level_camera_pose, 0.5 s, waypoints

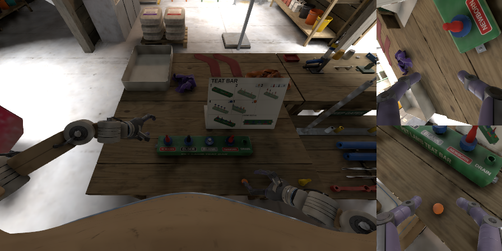R 275 633 138, -40 76 51, 78 -1 62, 58, tips 0 -38 146, 0 37 146. L -183 564 360, 29 77 57, -42 64 -64, 62, tips 0 39 146, 0 -39 147. Base. Head 0 57. Camera 738, 0 84 54, 100 0 0
R569658284460576551578499562058t500500500i500500500 L454641340529577557458564436062t500500500i500500500 B500500500 E500500

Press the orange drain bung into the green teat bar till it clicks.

R572664280461576551579500561058i500501500 L449641339526576559549543424062i500499500
